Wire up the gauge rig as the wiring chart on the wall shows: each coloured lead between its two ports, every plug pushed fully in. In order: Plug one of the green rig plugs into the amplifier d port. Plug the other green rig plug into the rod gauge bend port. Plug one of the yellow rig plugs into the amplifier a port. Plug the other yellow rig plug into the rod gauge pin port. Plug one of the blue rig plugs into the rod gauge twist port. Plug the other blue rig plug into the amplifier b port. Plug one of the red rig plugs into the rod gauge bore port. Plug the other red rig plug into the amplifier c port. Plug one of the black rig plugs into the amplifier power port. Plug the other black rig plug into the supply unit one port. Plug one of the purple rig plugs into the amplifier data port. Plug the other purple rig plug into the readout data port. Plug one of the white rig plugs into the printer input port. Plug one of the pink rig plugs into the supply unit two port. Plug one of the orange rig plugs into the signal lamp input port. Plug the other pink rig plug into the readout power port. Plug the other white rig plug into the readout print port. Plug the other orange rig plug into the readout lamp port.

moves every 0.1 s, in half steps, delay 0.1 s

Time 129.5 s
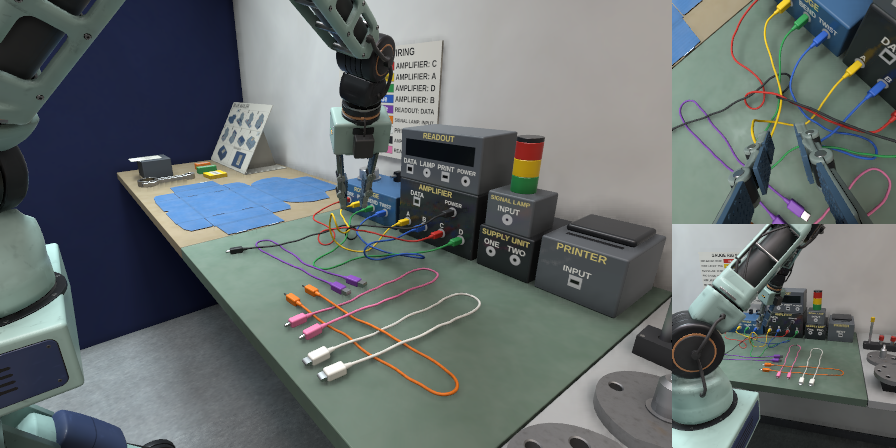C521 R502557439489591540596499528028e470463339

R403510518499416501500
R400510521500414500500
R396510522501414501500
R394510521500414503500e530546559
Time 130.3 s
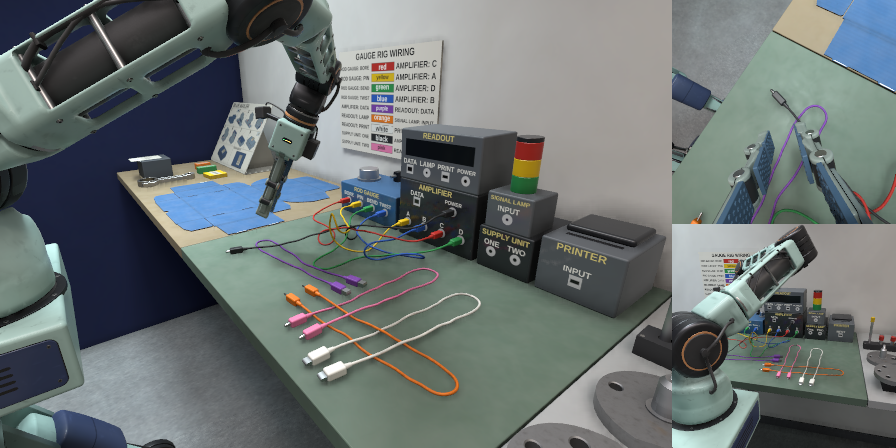C521 R458564448459591500500500600028e480481363

R432552513500446500500
R453544508500462500500
R472532506501476501500
R487516505501490501500
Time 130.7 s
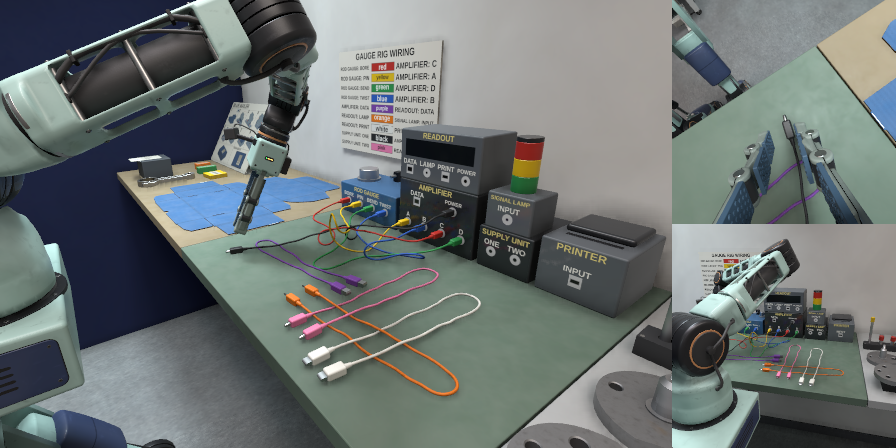C521 R447574450460591487469500595028e479488375

hold
hold
hold
R499510499500500500500
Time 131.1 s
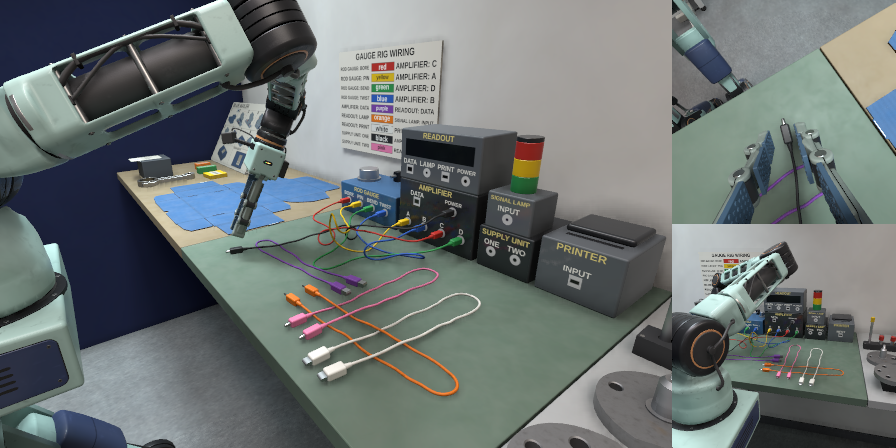C521 R446574451460591487468500595028e480488375

R497522497
R496536499500498500500
R497542500
R499536501e507526507
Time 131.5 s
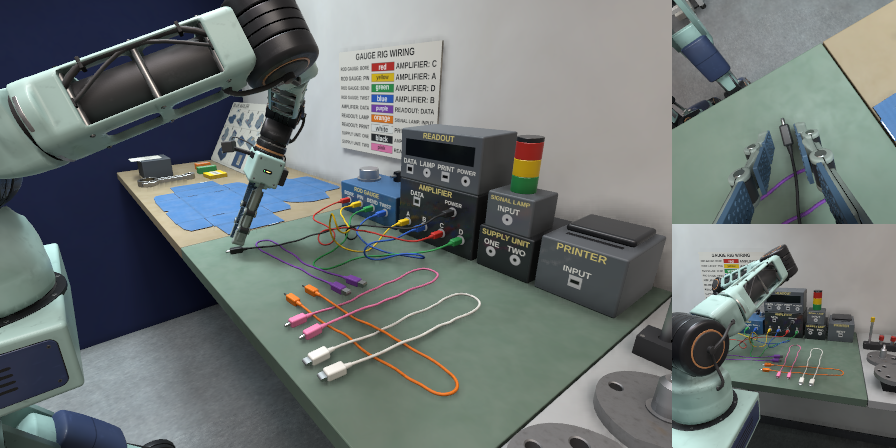C521 R445581450460591486467500594028e480491377

R500526500500500500500
hold
R500504500
R500500500500500500490
